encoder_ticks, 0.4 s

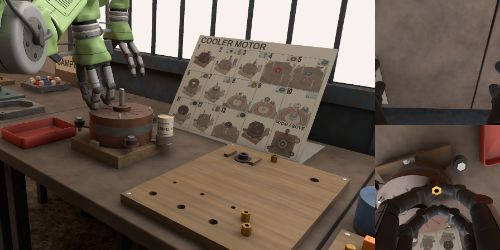R joints -53 -28 59 82 42 -134 6, 325 72 100, 17 2 -99, -7 100 0, 7, tips 18 -13 146, 18 11 146, -18 6 146, -18 -5 145. L joints 18 -13 70 52 126 140 36, 483 328 125, 0 0 -100, -31 95 0, 126, tips 19 86 139, 18 -86 139, -18 -86 139, -18 87 139. Torso joints 730. Base. Camera 40 -710 307, 54 78 -30, 83 -55 6
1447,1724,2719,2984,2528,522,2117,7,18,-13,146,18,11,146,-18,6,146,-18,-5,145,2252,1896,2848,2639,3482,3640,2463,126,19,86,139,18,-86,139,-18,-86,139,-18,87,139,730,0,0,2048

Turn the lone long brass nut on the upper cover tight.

1435,1691,2886,2785,2542,462,2754,0,18,0,140,18,-9,137,-18,-11,137,-18,12,137,2252,1895,2848,2640,3482,3640,2462,126,19,87,139,18,-87,139,-18,-85,140,-18,87,139,730,0,0,2048
